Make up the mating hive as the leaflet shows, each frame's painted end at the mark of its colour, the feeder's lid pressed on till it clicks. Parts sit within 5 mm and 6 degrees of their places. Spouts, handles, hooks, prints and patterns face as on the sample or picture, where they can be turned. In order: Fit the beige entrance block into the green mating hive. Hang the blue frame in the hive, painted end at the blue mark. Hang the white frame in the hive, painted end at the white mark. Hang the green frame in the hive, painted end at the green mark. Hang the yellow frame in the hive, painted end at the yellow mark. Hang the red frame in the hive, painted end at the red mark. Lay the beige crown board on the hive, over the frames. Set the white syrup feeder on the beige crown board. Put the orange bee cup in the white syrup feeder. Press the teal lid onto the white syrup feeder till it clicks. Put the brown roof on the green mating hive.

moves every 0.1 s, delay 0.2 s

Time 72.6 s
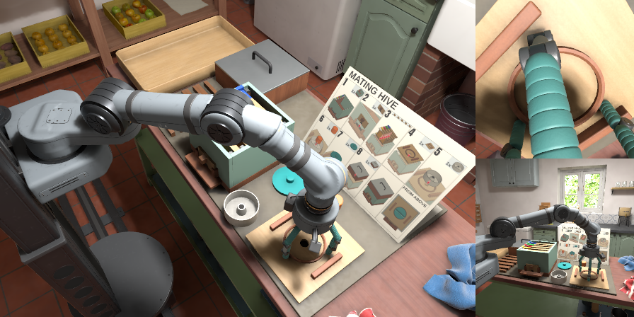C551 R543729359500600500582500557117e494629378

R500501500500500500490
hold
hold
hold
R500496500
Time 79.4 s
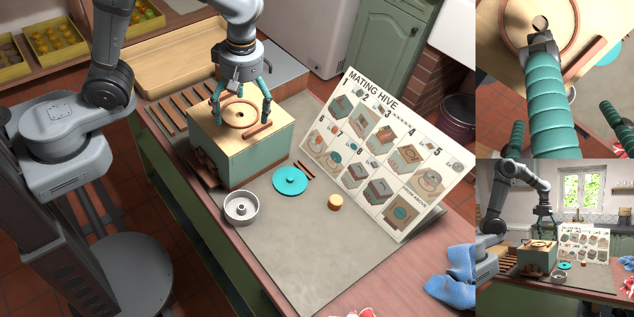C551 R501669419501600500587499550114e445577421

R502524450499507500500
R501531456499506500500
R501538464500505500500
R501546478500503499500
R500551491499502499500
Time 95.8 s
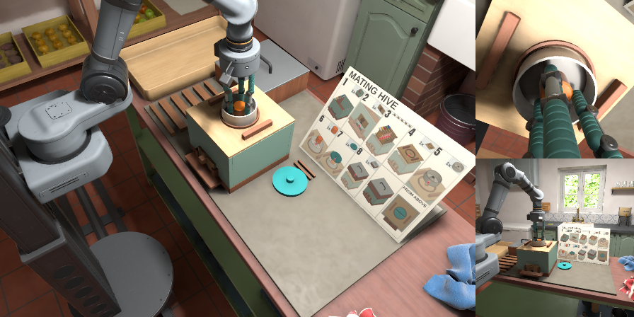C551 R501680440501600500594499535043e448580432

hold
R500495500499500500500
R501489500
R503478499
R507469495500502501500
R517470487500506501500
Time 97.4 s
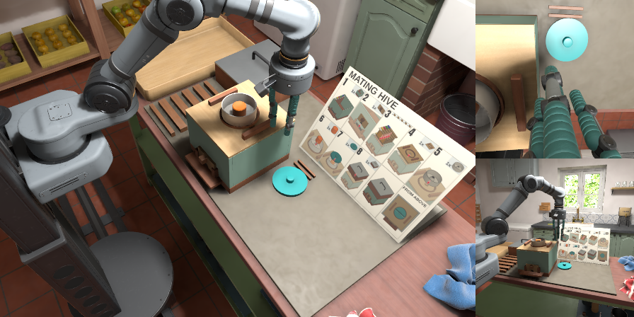C551 R531678417499600499597501475038e474593419

R511551492500522498500
R505547496500517499500
R503540498500510499500
R501530499500505499500
R500518500
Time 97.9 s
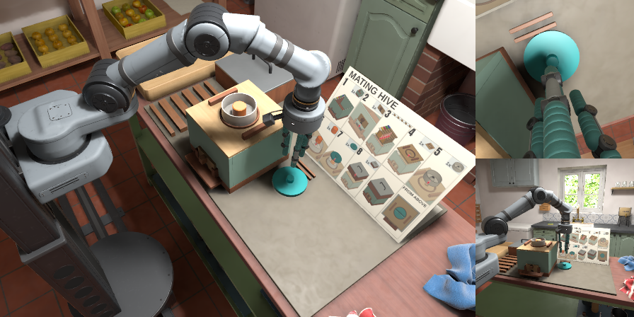C551 R539703411499600499580501440038e485608416

R500508500
R500502500
hold
hold
R500506500e500506502
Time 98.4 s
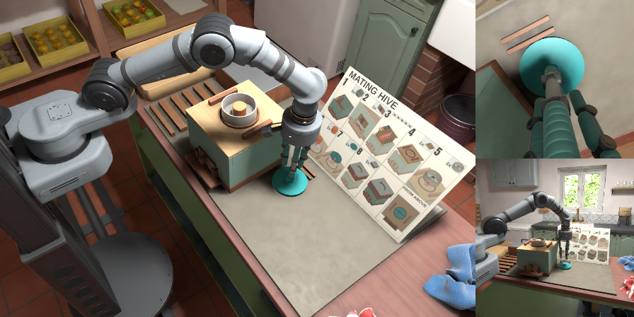C551 R539712411499600499577500436038e487612416

R501513500
R501520500
R501522500
R500521499
R500517500500500499500
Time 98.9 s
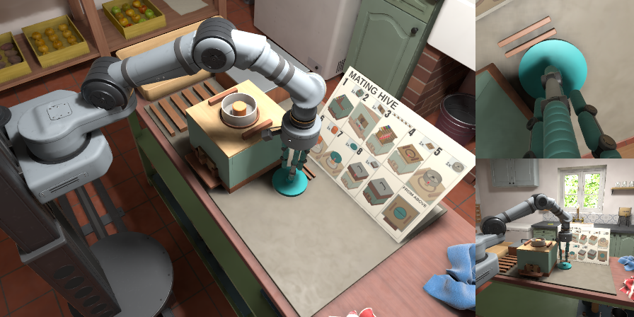C551 R539717411499600499577500436038e488616416

R500514500
R499511501500500500462
R500507500
R500504500
hold
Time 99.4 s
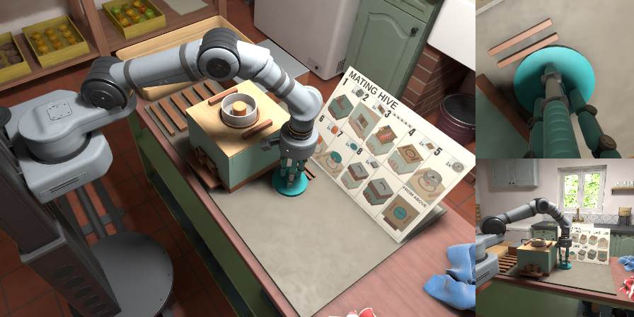C551 R539726411500600499577500436038e490621416

hold
hold
hold
hold
R500495500
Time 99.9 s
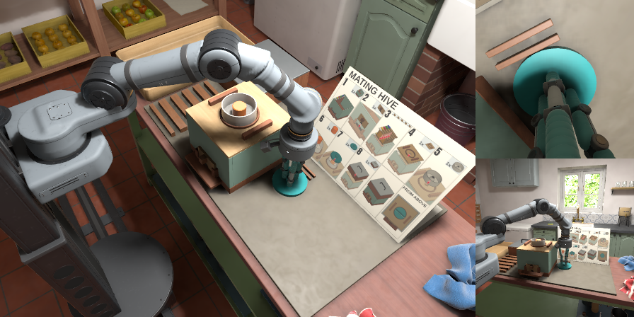C551 R539727411500600499577500436023e490622416

R500489500
R500479500
R500469500
R500458500
R500452500
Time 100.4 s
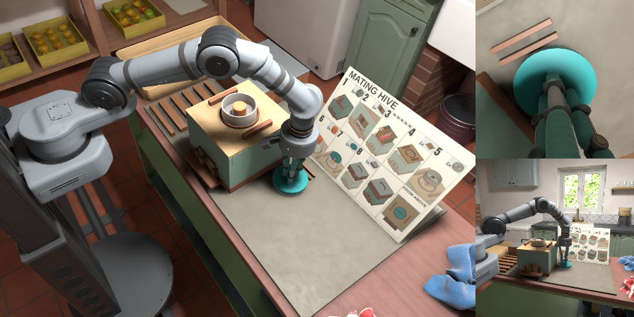C551 R539723411500600499577500436022e489618416

R500449499
R501449500
R500449500
R499450501
R493452505
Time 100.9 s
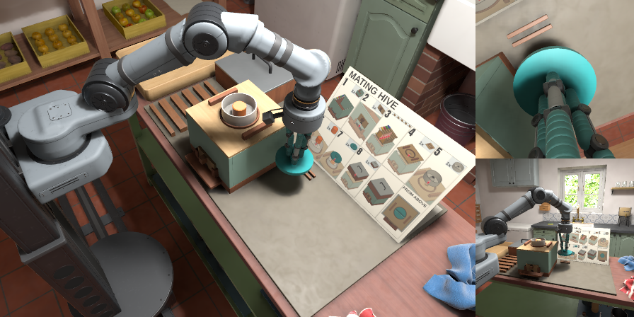C551 R539697411500600499577499436022e483605416

R486455510501500502500
R476462518502500503500
R468470523502500504500
R462478528502500504500
R460484530502500504500e471482518
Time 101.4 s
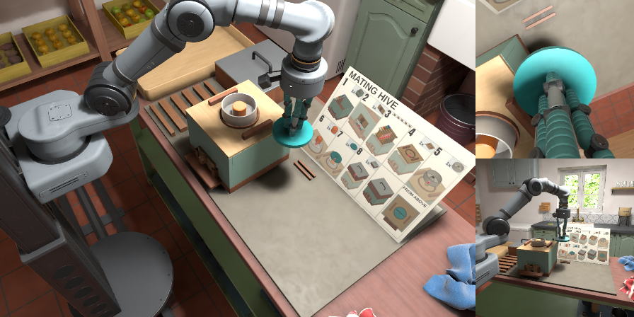C551 R533673415499600501577502436022e476595416

R458490530503500505500e471486519
R458496530502500505500e472486517
R462503527502500504500e474488514
R468507524
R478508516501500502500
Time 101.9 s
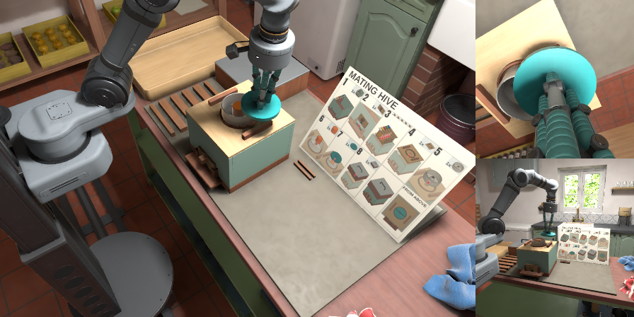C551 R513665431493600505577509436022e460585425

R488506509
R495504503
hold
hold
hold
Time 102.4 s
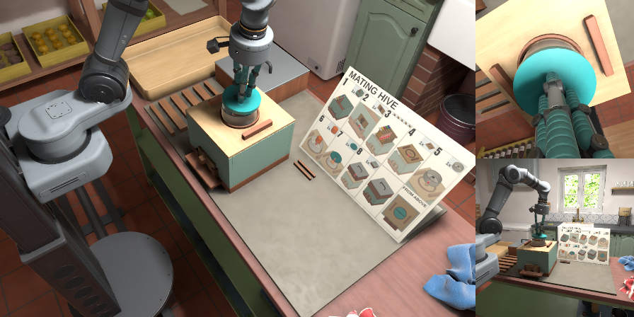C551 R502668439490599507576512437022e452582430

R500507501
R500513501
R499511501
R498505501
R496502502
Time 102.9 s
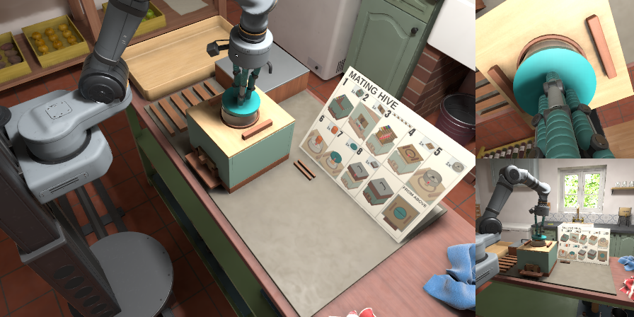C551 R502671439490599507577512437022e453582430

R495501503500500499500
R495502503498500497500
R497503503496500495500
R497503502495500494500
R499503501496500495500
